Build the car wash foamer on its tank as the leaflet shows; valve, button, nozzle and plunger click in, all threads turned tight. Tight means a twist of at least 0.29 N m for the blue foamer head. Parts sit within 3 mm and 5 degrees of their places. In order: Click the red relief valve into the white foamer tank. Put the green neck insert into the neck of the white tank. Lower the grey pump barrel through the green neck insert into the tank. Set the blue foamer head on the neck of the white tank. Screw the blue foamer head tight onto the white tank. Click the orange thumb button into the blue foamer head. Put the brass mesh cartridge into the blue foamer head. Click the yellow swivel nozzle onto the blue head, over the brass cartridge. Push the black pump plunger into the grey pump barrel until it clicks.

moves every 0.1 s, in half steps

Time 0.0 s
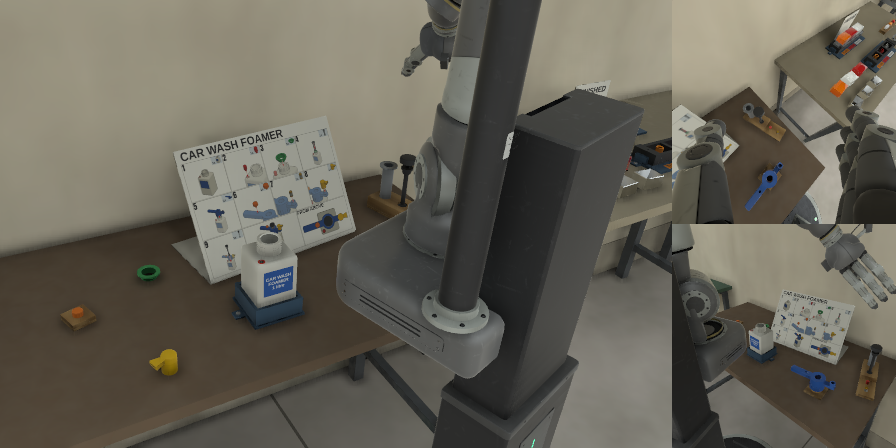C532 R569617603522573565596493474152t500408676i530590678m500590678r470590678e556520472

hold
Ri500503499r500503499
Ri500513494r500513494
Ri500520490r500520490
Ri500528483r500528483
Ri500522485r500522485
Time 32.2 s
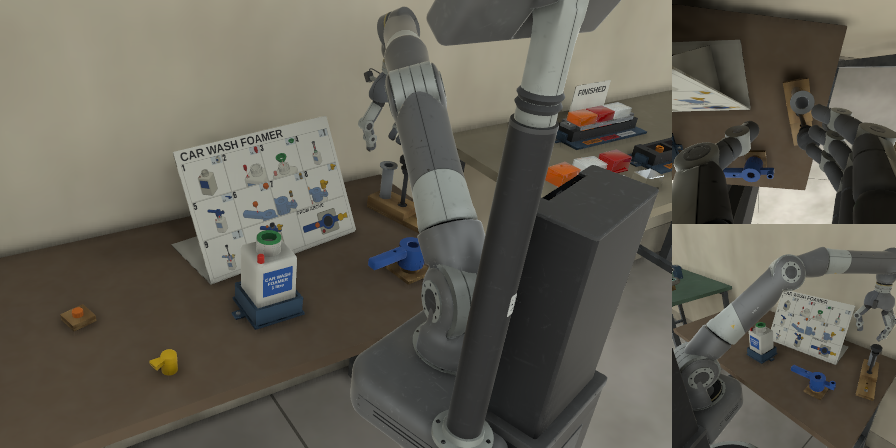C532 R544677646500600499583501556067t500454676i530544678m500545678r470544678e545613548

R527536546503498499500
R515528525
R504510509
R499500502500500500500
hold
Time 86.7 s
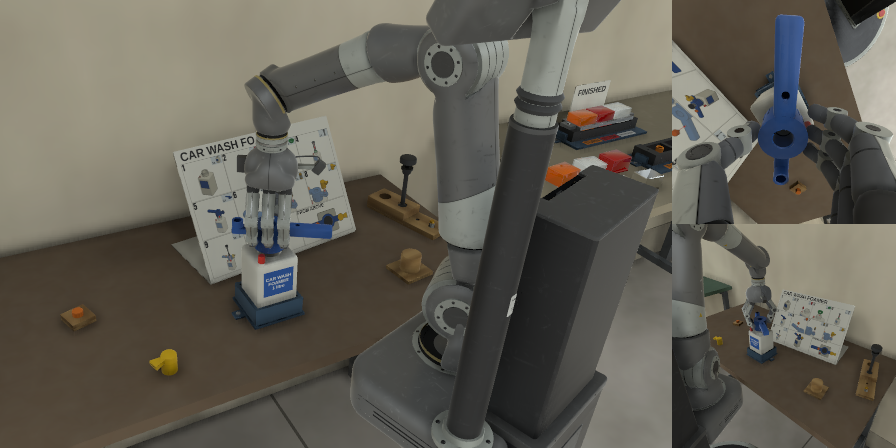C532 R478680537500600500499500400060t500456676i530539678m500539678r470539678e548571479

R501502498i500495500m500501500r500495500
Ri500495500m500501500r500495500
Ri500495500r500495500
Ri500495500r500495500
R500500500i500495500r500495500
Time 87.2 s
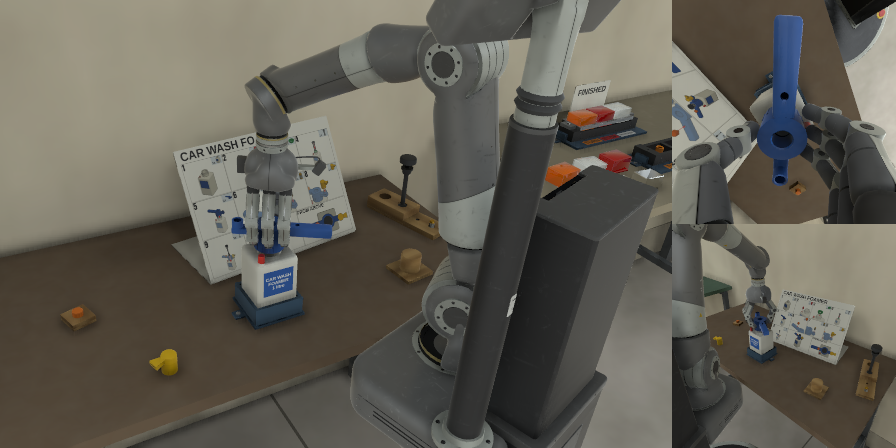C532 R479680537500600500499500400061t500455676i530531678m500539678r470531678e548571479

Ri500495500r500495500
Ri500495500r500495500
Ri500495500r500495500
Ri500496500r500495500
Ri500495500r500495500
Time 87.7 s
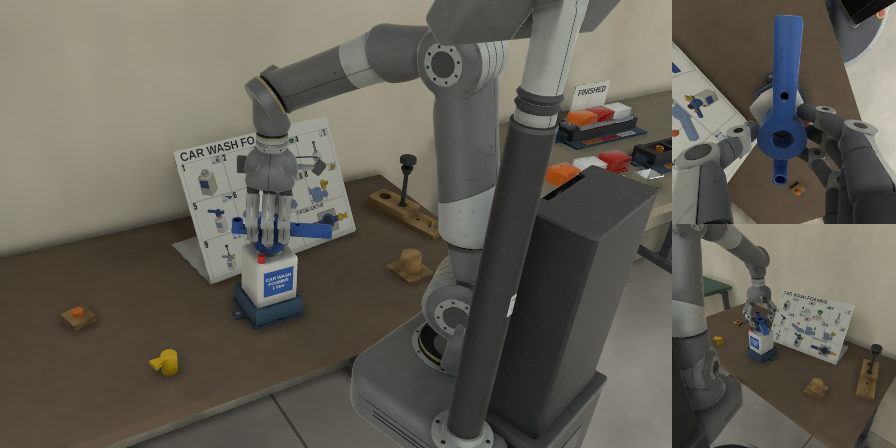C532 R478680537500600500499500400061t500455676i530524678m500539678r470525678e548571479

Ri500496500r500499500
Ri500496500r500501500
Ri500495500
Ri500501500r500499500
Rt500515498i500494498m500492499r500491498
Rt500529493i500487495m500485497r500484495
Rt500537488i500481493m500481496r500480493
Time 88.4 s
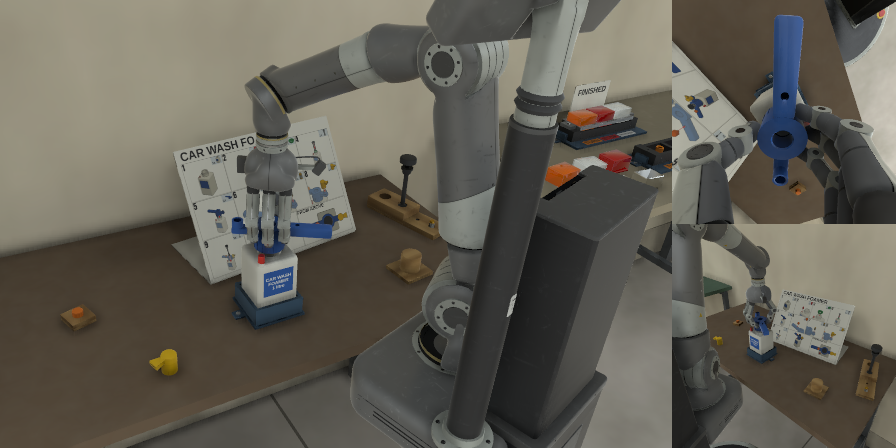C532 R479680537500600500499500400056t500458676i530520678m500537678r470524678e548571479

Rm500482495
Rt500536488i500480493m500479495r500478492
hold
Ri500481493
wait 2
R500498500502524501500
R499498502501564498500
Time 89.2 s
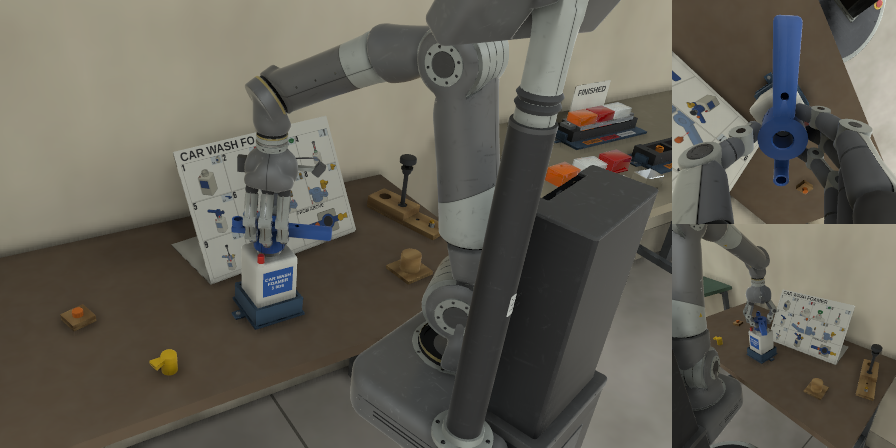C532 R478680536500600500485500401055t500459675i530519678m500537678r470523678e548571479

R499500502501590498500
R499500502500598500500
R500498500502598501500
R499498502503596499500
R499498502501596498500
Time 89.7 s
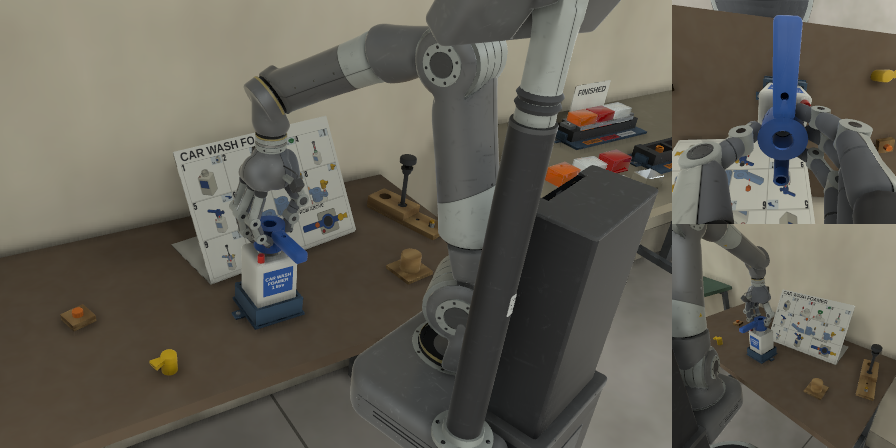C532 R478680537500600500412500452055t500459675i530519678m500537678r470523678e548571479

R501500503500598500500
R502500504501598498500
R501498503501596498500
R501500503501596498500e492502493
R503500502501598498500
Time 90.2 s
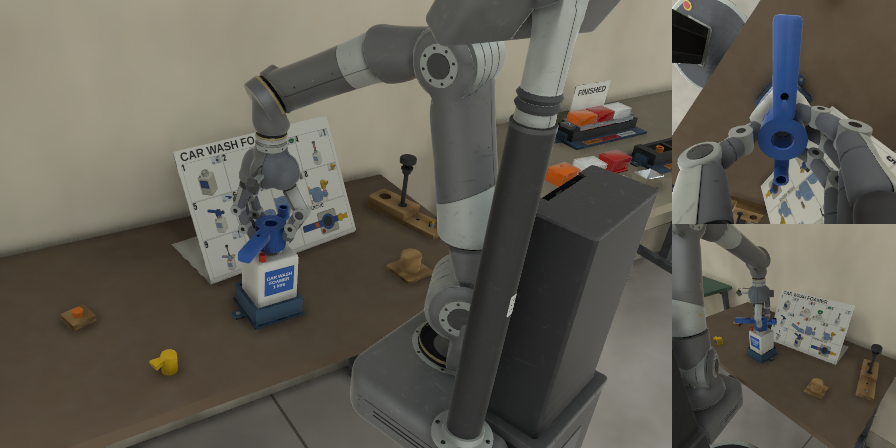C532 R478680537500600500409500542055t500459675i530519678m500537678r470523678e547571478

R502500501501596498500
R503500502500584500500
R502500501498558499500
R502500501499538497500
R502500501499526497500
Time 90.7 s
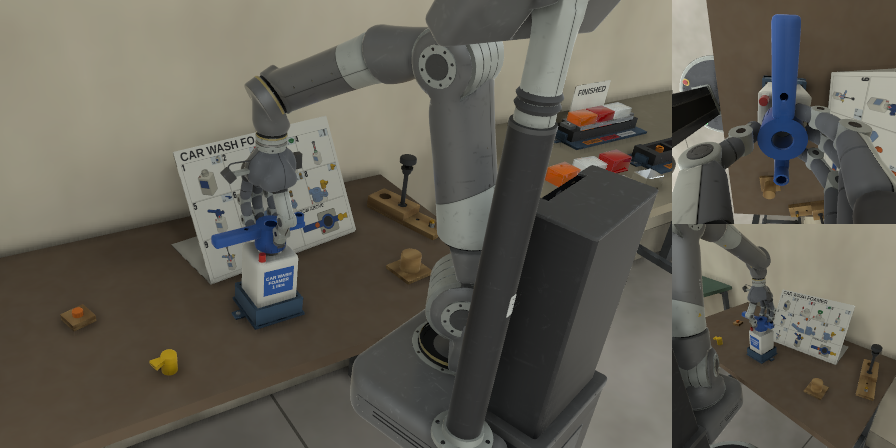C532 R478681538500600500449500586055t500459675i530519677m500537678r470523678e546572478

R503498499501520498500
R503498499500516500500
R503500499498512499500
hold
hold
Rt500534489i500485496
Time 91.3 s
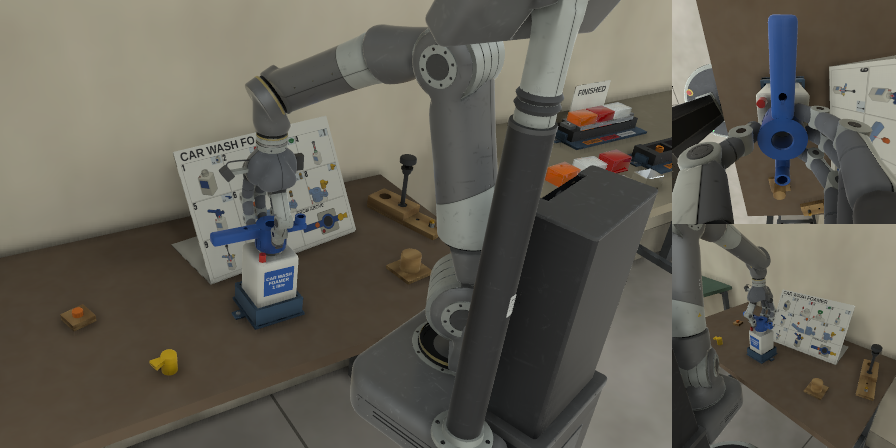C532 R478681538499600500456500590055t500459675i530518677m500537678r470524678e546572478

Rt500521496i500497501m500488499r500495500
Rt500499505i500528508m500505503r500532506
R502500501t500471507i500575499m500530505r500569499
Rt500454502i500597480m500548500r500594478
Rt500454496i500568479m500541497
Rt500470494i500533483m500524496
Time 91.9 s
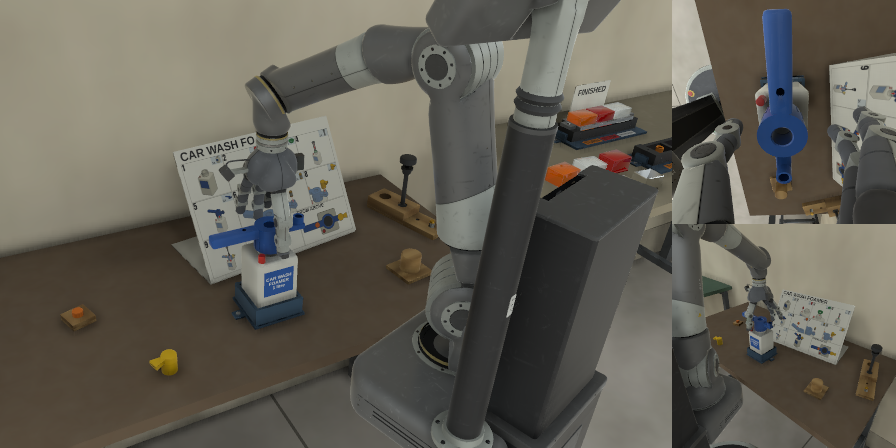C532 R478681538500600500458500591133t500423681i530607670m500580681r470611668e546572478

Rt500486496i500516489m500511497r500513490
Rt500493498i500512491r500505495
R500498500t500500499m500499499
R501484498t500510499m500489499
R498466499r500503497
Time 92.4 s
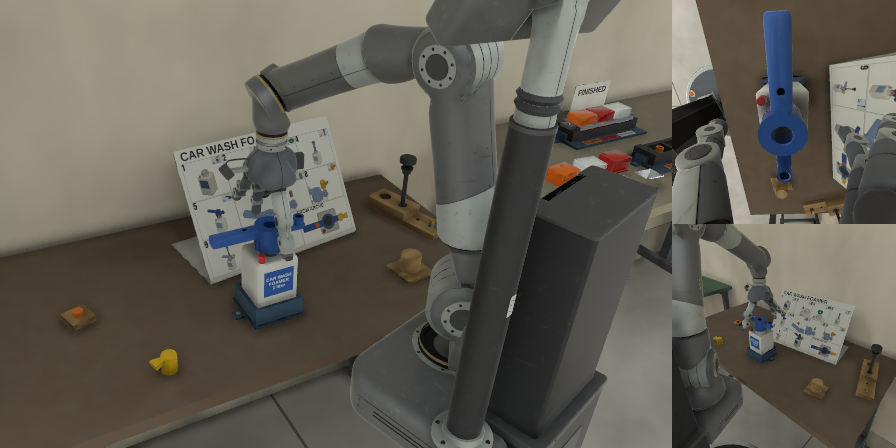C532 R478679538500600500458500591149t500412677i530624658m500585679r470620661e547571478

R489444498502500501500t500510499m500490499
R474430494504500505500t500508499m500489500
R445440486509500512500t500507499m500488500
R417462479513500521500t500506500m500488500
R400484476516500528500t500507500m500488500
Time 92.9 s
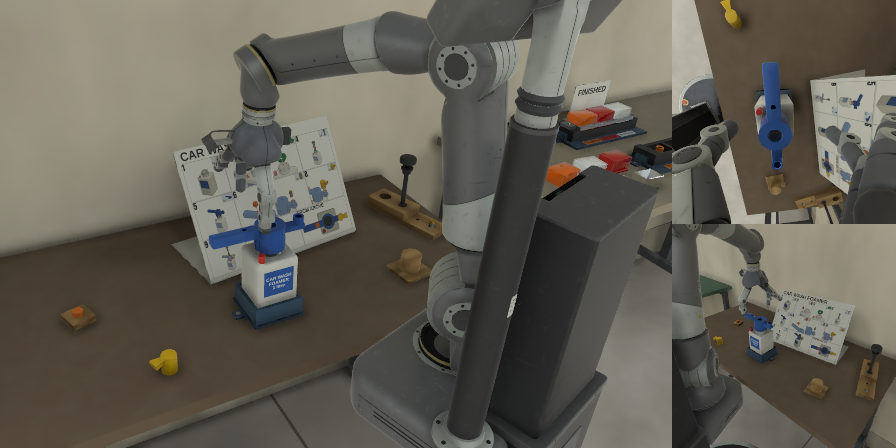C532 R467664535491599506458490590118t500426676i530623658m500567678r470620661e551571476

R398498477517500531500t500507500m500488500
R398506477514500531500t500508500m500488500
R396512476510500531500t500509500m500488500
R395520478506500525500t500509500m500488496
R394524479503498518500t500509500m500488491
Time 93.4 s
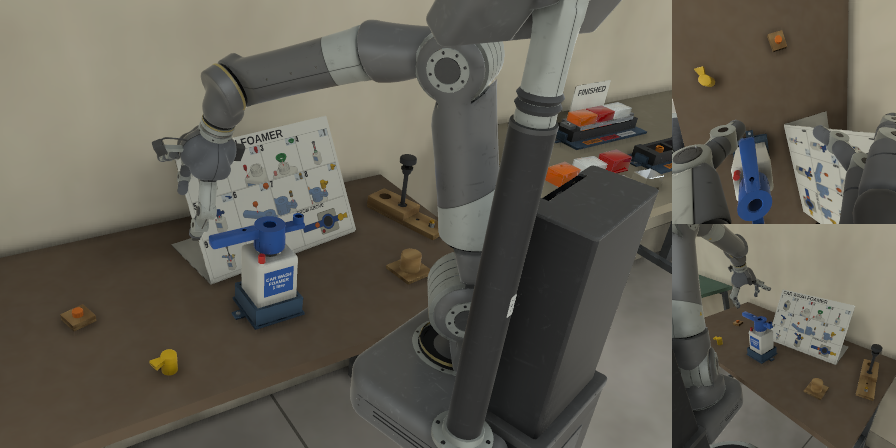C532 R438666529466592517464470588089t500436676i530623658m500548677r470620661e545572475

R392530478498498511500t500509500m500487485
R394536479496500507500t500510500m500488486
R396542480494500499500t500510500m500489491e395538501
R397548481492498490500t500509497m500490496
R406552482491498483500t500511490m500494499e388562520
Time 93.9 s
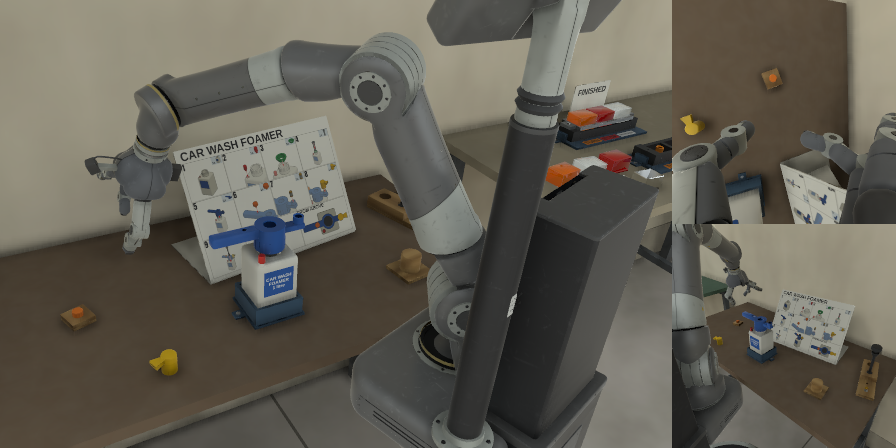C532 R408676523466593513463474589057t500449676i530623658m500529660r470620661e518581476

R419552487491500481500t500512486m500496500e396570534
R431552492492500479500t500512485m500498500e402578533
R439556490492500479500t500511490
R446558489492500479500t500509495
R456560493493500480500t500507498
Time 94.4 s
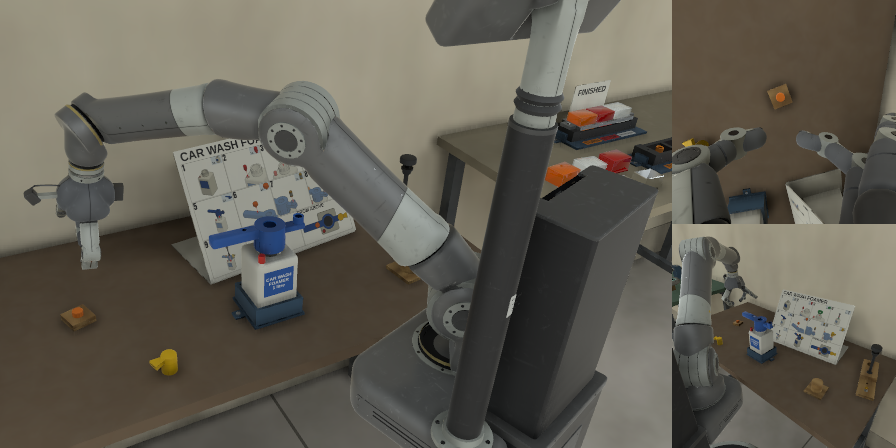C532 R390691520487599504459491591035t500467658i530623658m500525660r470620661e490604484

R464564495493500480500t500505500e432602529
R468566495494500483500r500505496e441606533
R479564500497500489500
R489556498t500501500
R497530498
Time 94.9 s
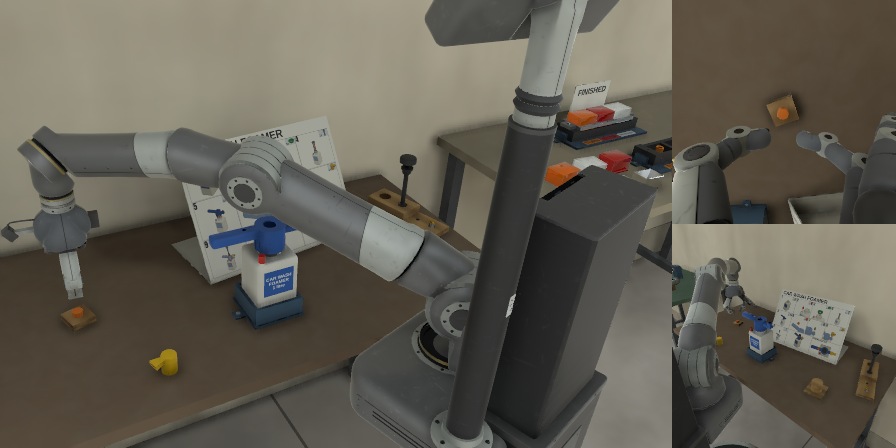C532 R383709519501600501459500591030t500472658i530623658m500525660r470624657e476628489

R500510500
hold
hold
R500522500
R502544501497500501500
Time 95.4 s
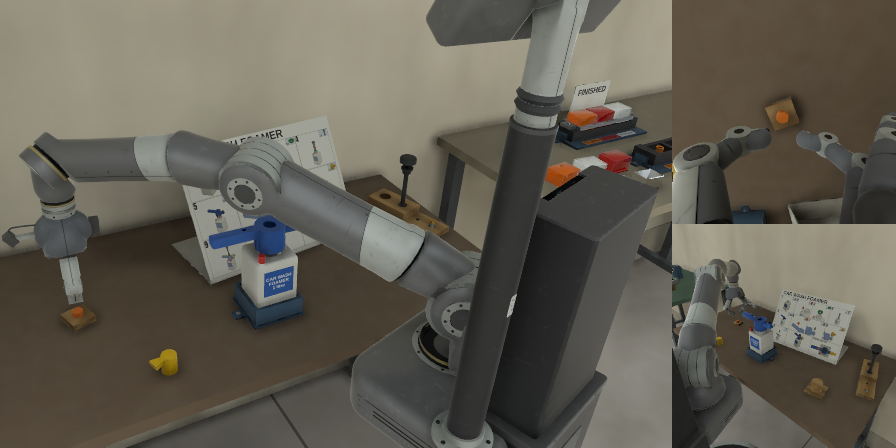C532 R383712519500600501459499591030t500472658i530623658m500525660r470625657e476628489

R502550501
R500540500
R501534498
R500530500
hold
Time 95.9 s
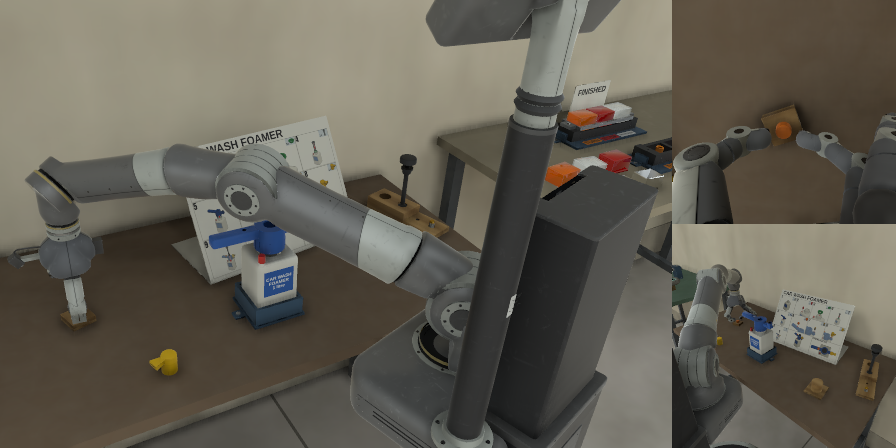C532 R383722518500600499459501591030t500472658i530623658m500525660r470625657e475631490

R500502500
hold
hold
R502500501t500504500m500496500
R502502501t500505500m500495500
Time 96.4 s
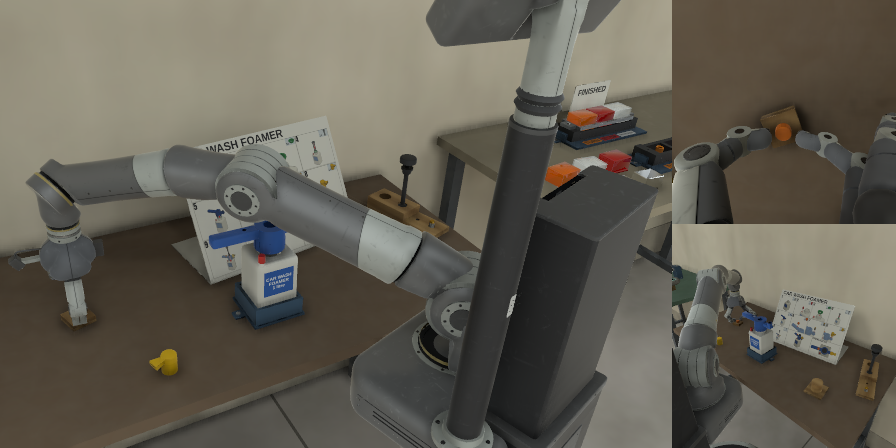C532 R383723519500600499459500591026t500474658i530623658m500524660r470625657e475631490

Rm500495500
Rt500504500m500495500
Rt500503500m500495500
Rt500503500m500495500
Rt500503500m500495500
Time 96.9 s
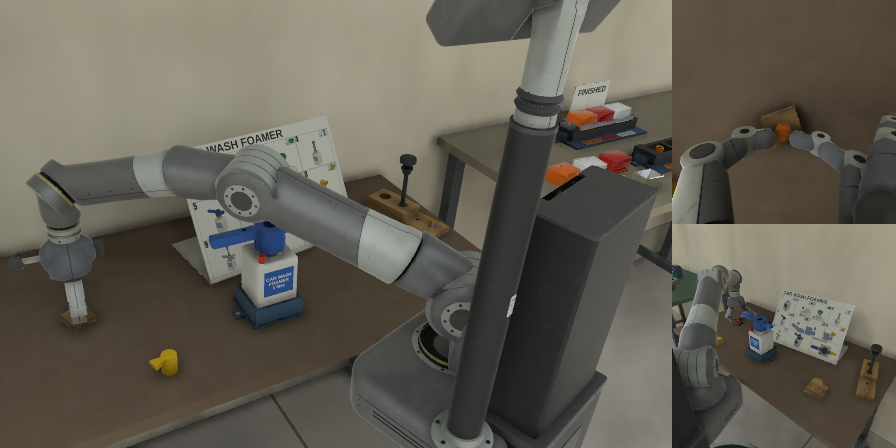C532 R383724519500600499459500591014t500479658i530623658m500516660r470625657e475631490

Rt500504500m500495500
Rt500500499m500499499
Rt500502498i500499500m500494497r500498502
Rt500505496i500496503m500490494r500494505
Rt500508496i500493506m500487493r500493506
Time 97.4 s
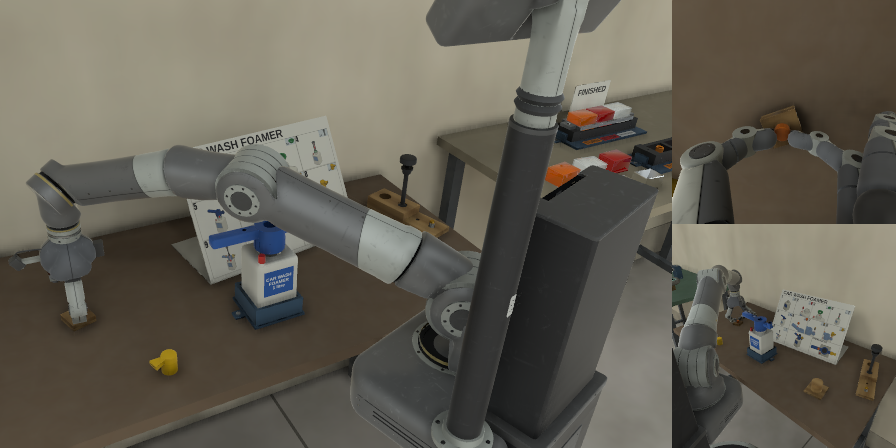C532 R383724519500600499459500591013t500479658i530617663m500515660r470621660e475631490

Ri500493505m500488493r500492506
Rt500509496i500495504m500486493r500492506
Rt500509495i500495503r500492506
Ri500494504r500492505
R500496500r500492505
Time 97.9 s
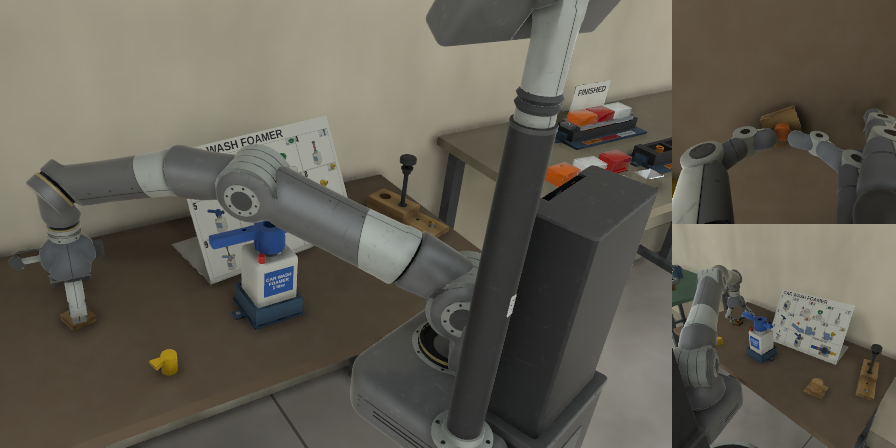C532 R383724519500600499459500591013t500479659i530608670m500515661r470609669e475631490

R502480501i500494504r500492505
R503462502r500492505
R517446503503500506500r500492504
R532440505505498515500
R544434505507498520500e565384476
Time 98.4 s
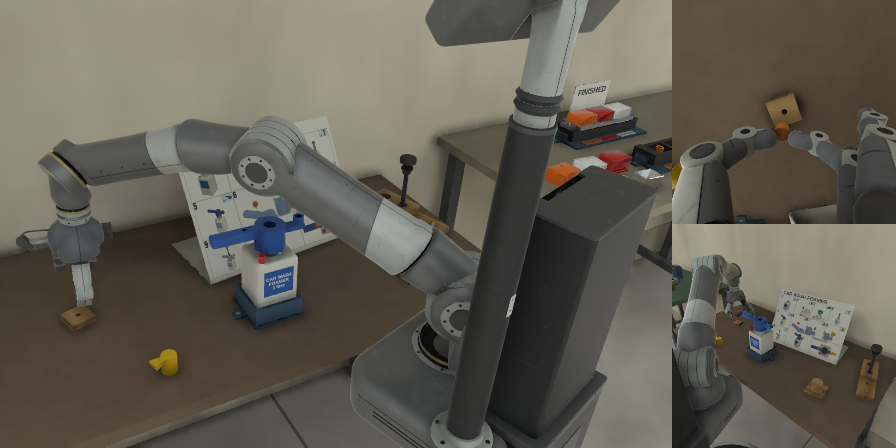C532 R388711519492600502458495591013t500479659i530603673m500515661r470598675e481618488

R550440506507500523500i500501499r500496502
R553448505507500523500
R560448508509498524500
R569444508510498527500i500498501
R577440508511500525500
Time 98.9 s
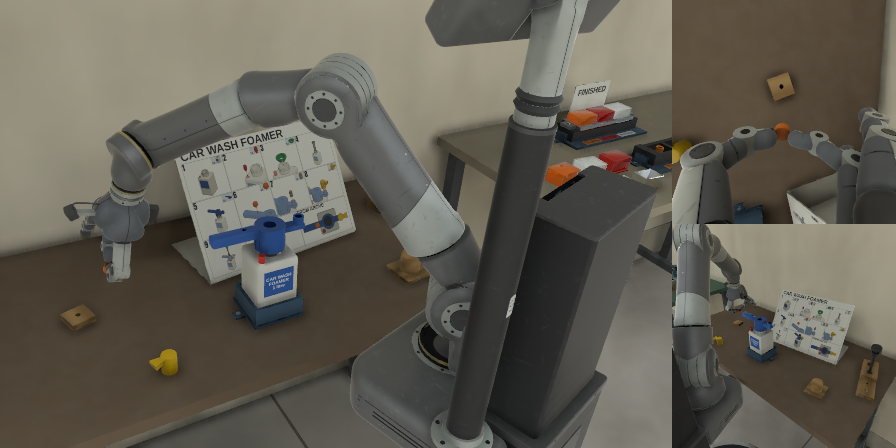C532 R404695522468594510461477589013t500479659i530603673m500515661r470595676e506590483

R586438511509500519500i500496502
R594436514507498511500
R599436517506498501500
R601436518504500493500i500497501
R599442517498500483500
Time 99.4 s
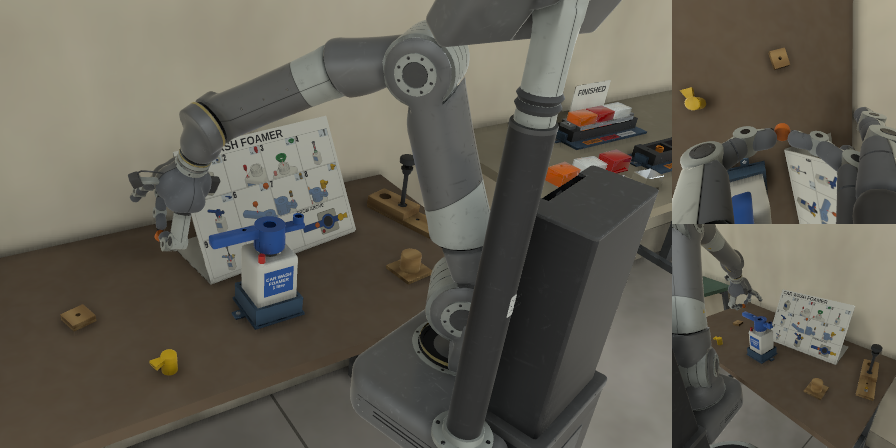C532 R430678525462591516462469587013t500479659i530599675m500515661r470595676e536574477

R598446518493498473500
R596450519489498463500i500497501
R596456519485500459500
R598470518484500460500
R596486519484498465500
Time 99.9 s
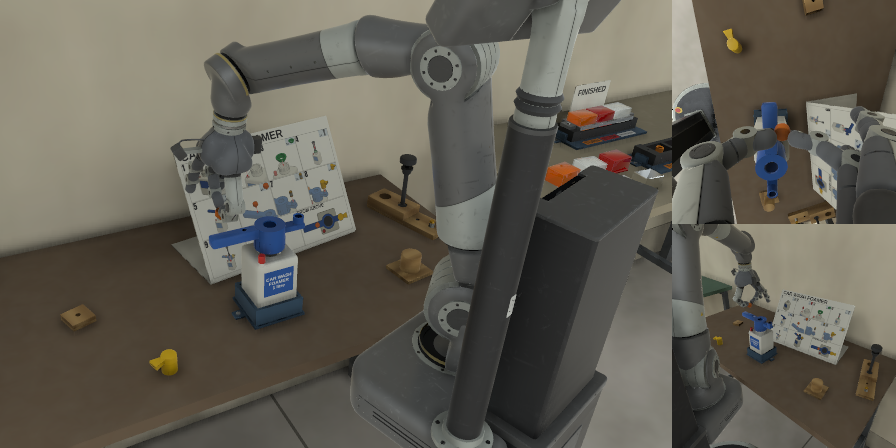C532 R458667530492600504454492589013t500479659i530595676m500515661r470595677e545572477

R571512514488498477500
R542532508494500487500
R519526504
hold
hold
R500500500
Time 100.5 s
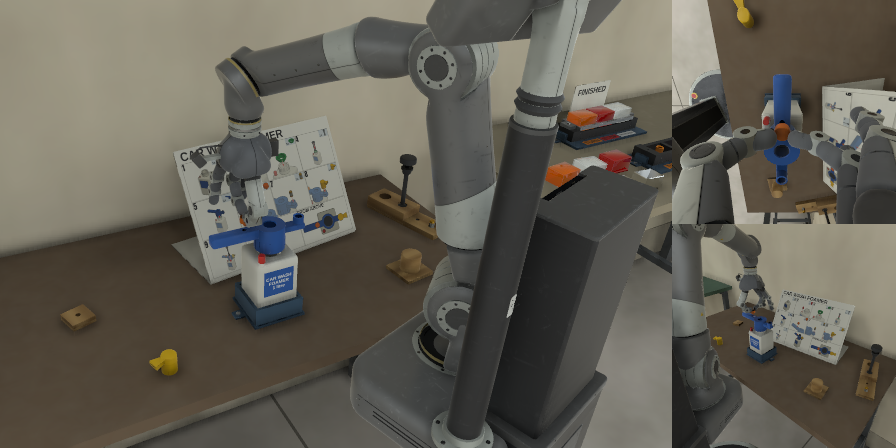C532 R466671531499600500454500589013t500479659i530595676m500515661r470595677e545572478

R500502500
R498506499
R495508497
R497506498
hold
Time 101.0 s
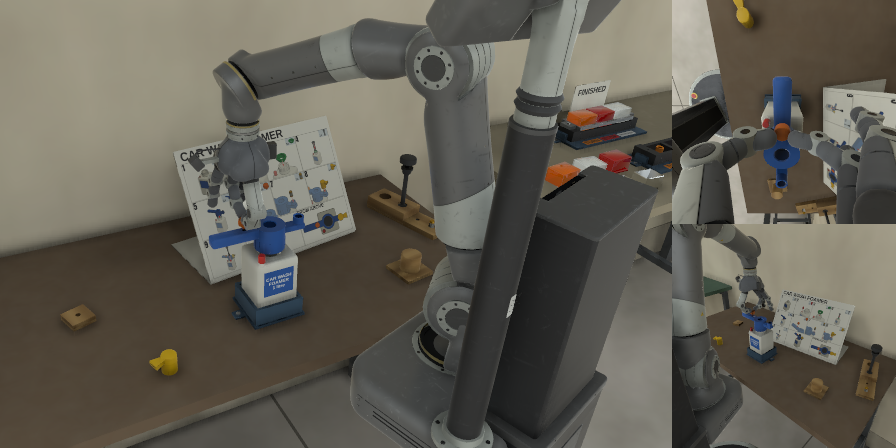C532 R466672531500600500453500589013t500479659i530595676m500515661r470595677e544572479

hold
hold
R501504498
R501508498
R500510500
R500510500
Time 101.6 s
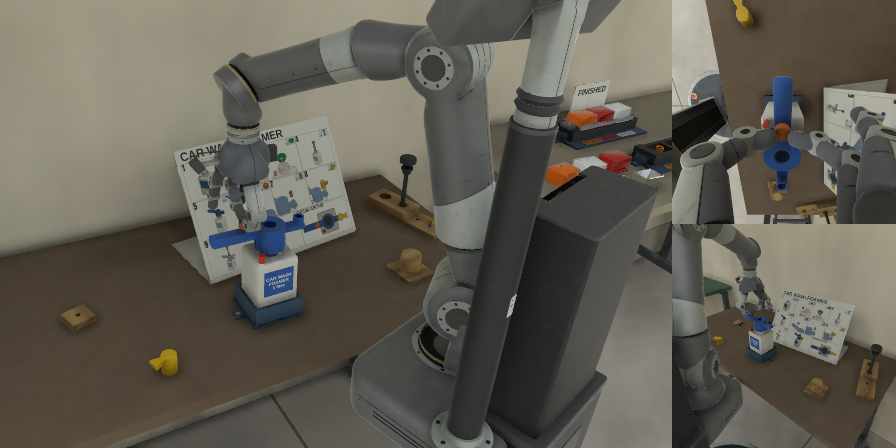C532 R466674531500600500453500589013t500479659i530595676m500515661r470595677e544572479

R500506500
hold
hold
R500510500
R500520500
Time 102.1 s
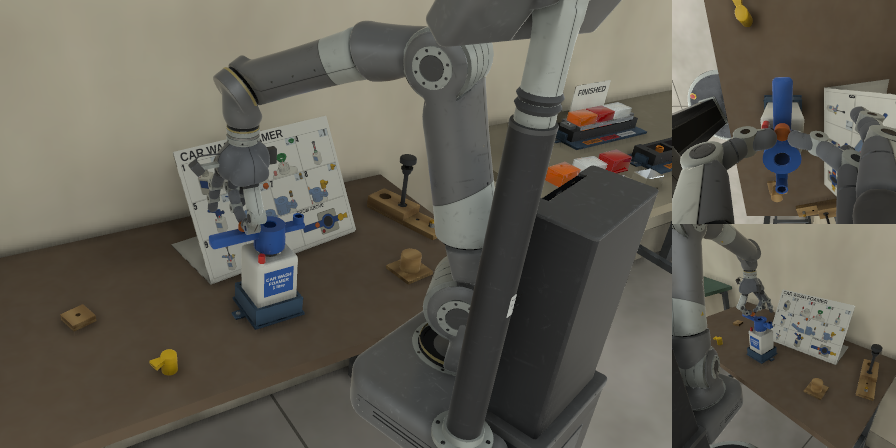C532 R466675531500600500454500589013t500479658i530595676m500515661r470595677e543572479

R500524500
R502530501
R502528501
hold
hold
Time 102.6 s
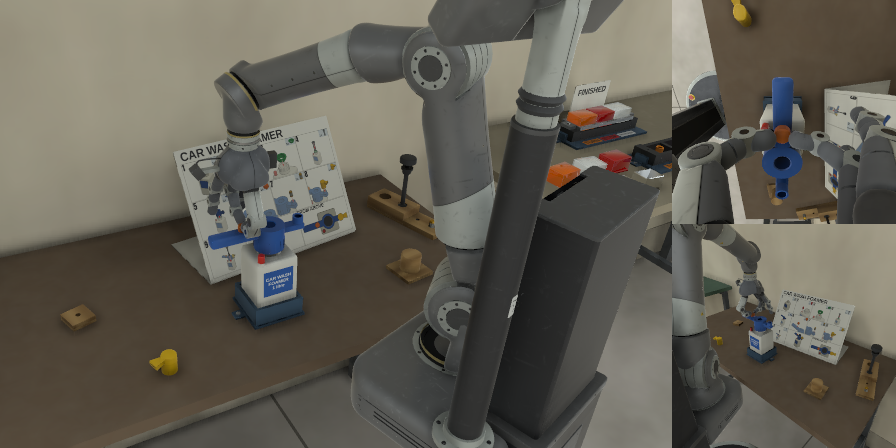C532 R466677531499600500454499589014t500478656i530595676m500516659r470595677e542572479

R502522501
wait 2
R502510501t500505499m500491497
R502500501t500501500m500498500
R500500500t500499500m500501500
Rt500497500m500503500
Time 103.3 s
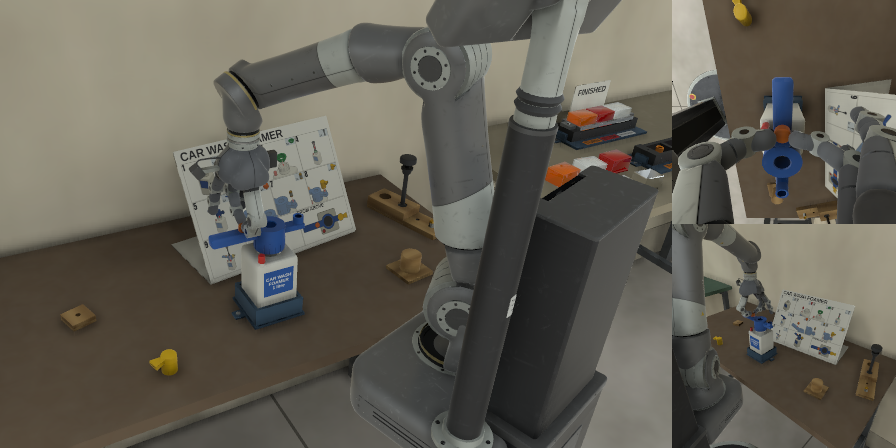C532 R466677531500600500454500589014t500478657i530595676m500516660r470595677e543573479

R500500500
hold
Rt500500499
Rt500501500i500512494m500503500r500512493
Rt500501501i500517491r500518490
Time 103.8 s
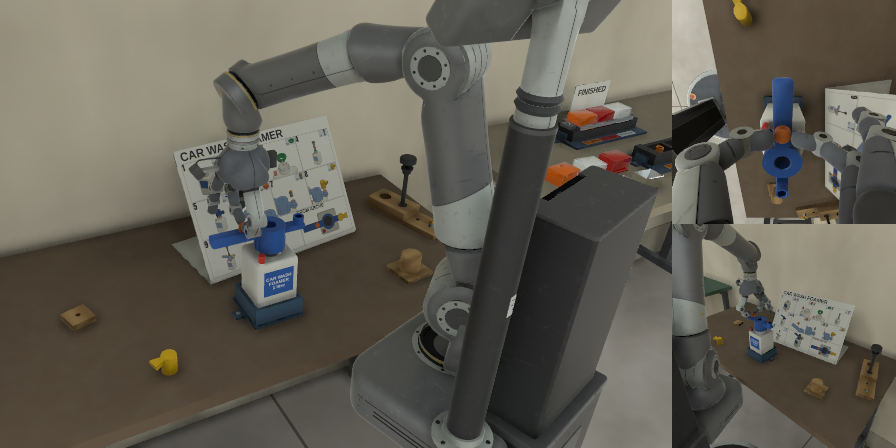C532 R466677531500600500454500589020t500476656i530601673m500520660r470600674e543572479

Ri500517490r500520488
R502496501t500501501i500516489m500500501r500518488
R509476508i500513490m500499500r500513490
R523456520500498500500i500510492
R551464544500490500500i500506495r500503497
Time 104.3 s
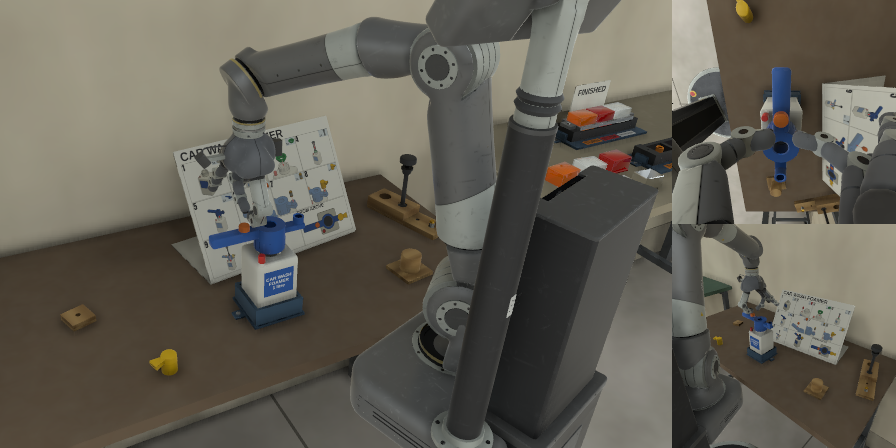C532 R470670534499600500452499588020t500477657i530622659m500520660r470621660e545572479

R577484566500482500500r500504496
R590500576498476499500
R592508577498472499500
R588514575501470498500r500503497
R588518575501468498500
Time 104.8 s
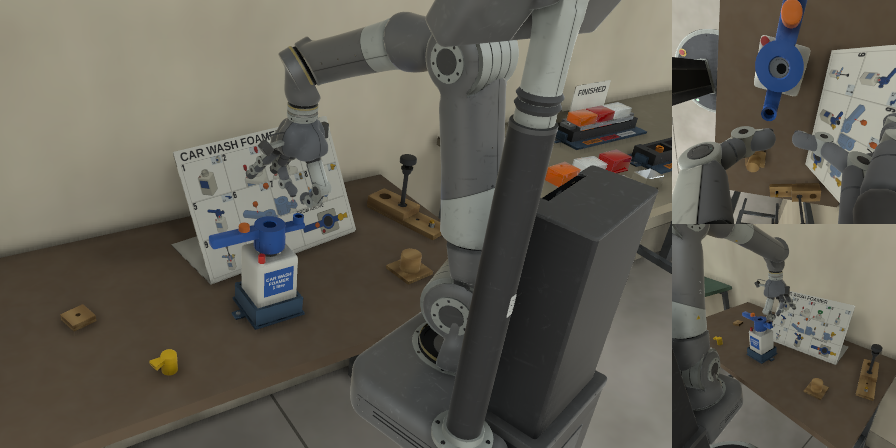C532 R494672554500600500431500573020t500477658i530625657m500520660r470620661e551571480

R588520575501466498500
R586522574501466498500r500503497
R585524573503464499500
R585524573502462501500r500503497
R585528573500462500500r500503497
